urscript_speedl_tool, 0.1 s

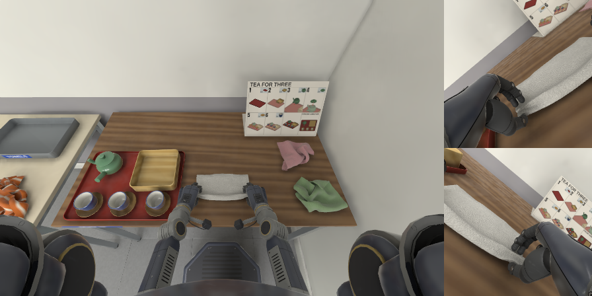R 114 737 265, -9 94 33, -12 -34 93, 21, tips 15 29 124, 24 65 125, 7 65 125, -10 41 66, -21 39 59. L -110 735 264, 9 94 33, -11 34 -93, 21, tips 15 -28 124, 24 -65 126, 6 -65 125, -10 -40 66, -21 -39 60. Base. Head 0 54. Camera 765, 0 81 58, 100 0 0

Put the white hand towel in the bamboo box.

speedl(in_tool([0.000, 0.000, 0.000, 0.00, 0.00, 0.00]), a=5) # right
rq_move(191) # right
set_thumb([0.002, -0.016, 0.001]) # right
set_index([0.000, 0.014, 0.000]) # right
set_middle([0.000, 0.014, 0.000]) # right
set_ring([0.000, 0.000, 0.000]) # right
set_little([0.000, 0.000, 0.000]) # right
speedl(in_tool([0.000, 0.005, 0.000, 0.00, 0.00, 0.00]), a=5) # left
rq_move(191) # left
set_thumb([0.004, 0.013, 0.000]) # left
set_index([0.000, -0.014, 0.000]) # left
set_middle([0.000, -0.014, 0.000]) # left
set_ring([0.000, 0.000, 0.000]) # left
set_little([0.000, 0.000, 0.000]) # left
set_base([0.000, 0.000, 0.00])
set_head([0.00, 0.00])
